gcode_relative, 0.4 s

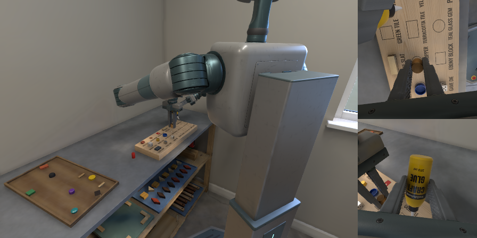R 693 0 161, 21 85 -49, 89 -38 -27, 42. L 593 54 81, 0 0 -100, -84 -54 0, 22. Base. Camera -415 515 614, 82 -41 -40, -44 -90 2

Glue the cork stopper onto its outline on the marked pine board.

T1 G91 G1 X0.0 Y0.0 Z0.0 A0.0 B0.0 C0.0 S38.2
T2 G91 G1 X-1.3 Y4.1 Z-20.0 A0.5 B-0.2 C0.0 S17.0
